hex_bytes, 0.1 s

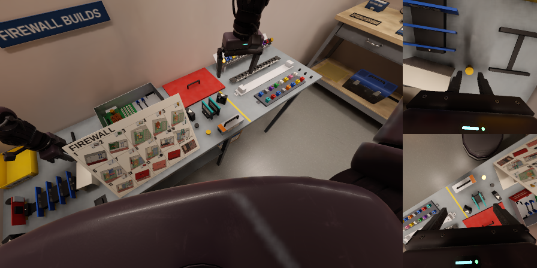R 122 326 441, 0 100 0, -99 0 -17, 110. L -596 599 222, 0 100 0, -61 0 80, 36. Base. Camera 665, 0 87 49, 100 0 0

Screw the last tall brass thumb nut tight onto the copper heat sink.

8008008008008008000008027FE863800800800AB6800800800
